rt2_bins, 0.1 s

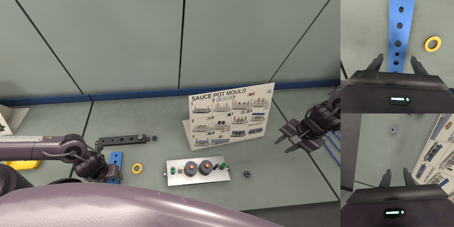R 450 -385 1033, 0 0 -100, 70 72 0, 34. L 200 300 909, 0 0 -100, 32 -95 0, 78. Base. Camera 125 16 1582, 57 13 -81, 21 -98 0

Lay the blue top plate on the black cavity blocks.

0 128 128 128 128 128 128 176 128 128 127 128 128 128 74 128 128 128
